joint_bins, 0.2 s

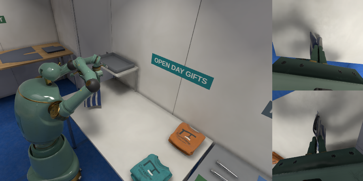R joints 152 27 -89 111 -97 119 -135, 422 -84 269, 17 -5 -98, 2 100 -5, 8. L joints 131 -9 -74 57 158 -140 -55, 524 -85 259, 1 -5 -100, -1 -100 5, 2. Torso joints 153. Base. Camera -31 -1174 997, 56 60 -56, 76 -65 5

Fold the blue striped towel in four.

128 128 128 129 128 128 129 17 128 128 128 128 128 128 128 13 128 128 128 128
